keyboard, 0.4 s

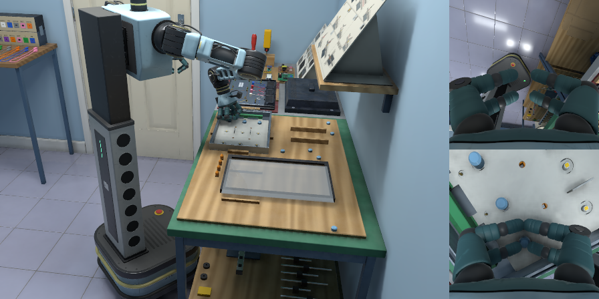R 52 754 1662, 32 92 -23, -60 0 -80, 0, tips 19 -7 108, 19 7 108, -19 12 106, -19 -11 106. L -235 664 2046, 0 100 0, 99 0 11, 15, tips 19 16 109, 19 -15 109, -19 -15 109, -19 16 109. Base. Camera 777, 1 47 88, 100 -2 0

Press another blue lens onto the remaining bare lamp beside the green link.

R> a1 z5 thumb 0 -5 2 index 0 5 2 middle 0 3 3 ring 0 -3 2
